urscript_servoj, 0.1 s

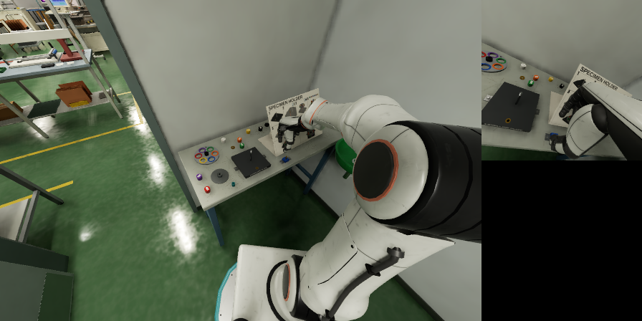R joints 7 4 114 23 33 -56, 630 12 176, 2 1 -100, 96 29 2, 28, tips 22 31 177, 22 100 178, 9 62 105, -14 57 94, -30 56 85. Torso joints 518. Base. Head 6 48. Camera 19 164 722, 66 7 -75, 10 -100 0
servoj([0.1143, 0.0779, 1.9970, 0.4011, 0.5843, -0.9693])
rq_move(202)
set_thumb([0.022, 0.031, 0.177])
set_index([0.022, 0.100, 0.178])
set_middle([0.009, 0.062, 0.105])
set_ring([-0.014, 0.057, 0.094])
set_little([-0.030, 0.056, 0.085])
set_torso([0.518])
set_base([0.000, 0.000, 0.0000])
set_head([0.0990, 0.8464])

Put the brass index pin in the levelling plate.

servoj([0.1686, 0.1888, 1.9612, 0.5979, 0.5675, -1.2453])
rq_move(219)
set_thumb([0.021, 0.035, 0.176])
set_index([0.022, 0.093, 0.177])
set_middle([0.009, 0.062, 0.104])
set_ring([-0.014, 0.058, 0.093])
set_little([-0.030, 0.056, 0.084])
